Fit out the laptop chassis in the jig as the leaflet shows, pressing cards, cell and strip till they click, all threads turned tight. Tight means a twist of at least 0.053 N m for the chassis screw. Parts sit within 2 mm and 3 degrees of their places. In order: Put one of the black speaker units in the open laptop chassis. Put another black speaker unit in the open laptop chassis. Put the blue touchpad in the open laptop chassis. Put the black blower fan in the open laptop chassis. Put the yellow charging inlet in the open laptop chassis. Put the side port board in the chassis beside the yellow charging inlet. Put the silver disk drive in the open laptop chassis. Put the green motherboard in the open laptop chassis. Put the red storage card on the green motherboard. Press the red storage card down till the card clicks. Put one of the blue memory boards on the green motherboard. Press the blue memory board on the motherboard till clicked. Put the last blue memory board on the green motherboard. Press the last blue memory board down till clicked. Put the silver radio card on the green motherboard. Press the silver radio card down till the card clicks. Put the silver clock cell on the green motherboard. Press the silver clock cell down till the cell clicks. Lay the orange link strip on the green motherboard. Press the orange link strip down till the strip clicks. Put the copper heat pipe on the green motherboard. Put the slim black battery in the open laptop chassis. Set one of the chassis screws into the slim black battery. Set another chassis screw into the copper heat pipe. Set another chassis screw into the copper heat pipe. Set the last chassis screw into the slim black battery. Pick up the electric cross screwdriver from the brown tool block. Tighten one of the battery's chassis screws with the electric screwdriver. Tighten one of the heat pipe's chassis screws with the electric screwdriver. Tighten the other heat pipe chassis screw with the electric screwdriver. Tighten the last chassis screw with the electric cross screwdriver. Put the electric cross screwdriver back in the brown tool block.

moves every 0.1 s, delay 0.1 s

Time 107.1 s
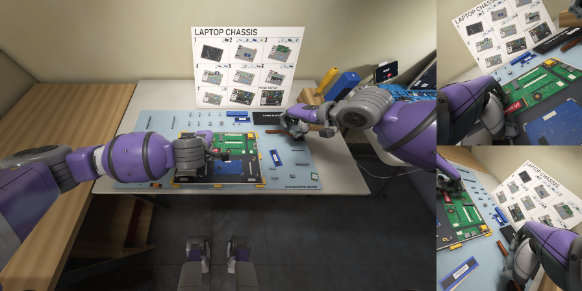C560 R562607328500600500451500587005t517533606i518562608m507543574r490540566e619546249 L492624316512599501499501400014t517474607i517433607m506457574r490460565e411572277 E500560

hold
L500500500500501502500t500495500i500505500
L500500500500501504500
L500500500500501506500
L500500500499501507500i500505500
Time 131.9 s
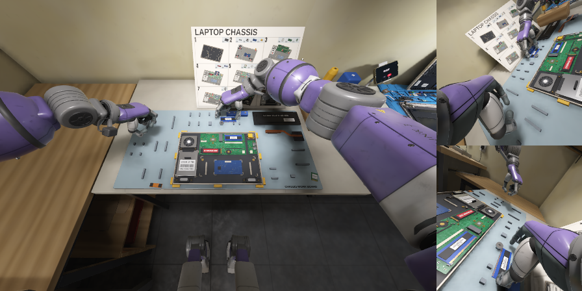C560 R508621357486598487401486501049t515503625i514591626m507544575r490540566e558553300 L437607329500600500450500414005t518468606i518438608m507457574r490460566e377537254 E500560

R486501500
R483501499
R483501499e489497502
R484501499t500502500
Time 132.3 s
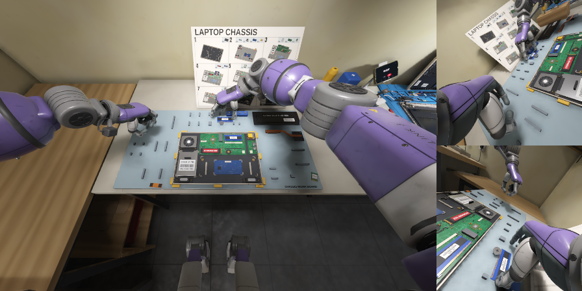C560 R503621357487598487401487501051t515501625i514591626m507544575r490540566e554554301 L436607329500600500450500414005t518468606i518438608m507457574r490460566e377537254 E500560

R485501500t500503500
R486501500
R487501499t499503500
R491501499
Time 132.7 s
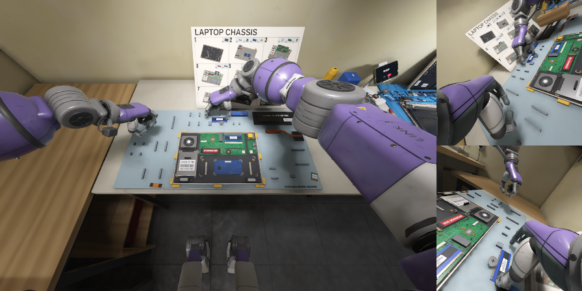C560 R497621357487598487401487501052t516500624i514591626m507544575r490540566e549553301 L436607329500600500450500414005t518468606i518438608m507457574r490460566e377537254 E500560

Rt499508500
Rt499511501
Rt499512501
Rt500513501
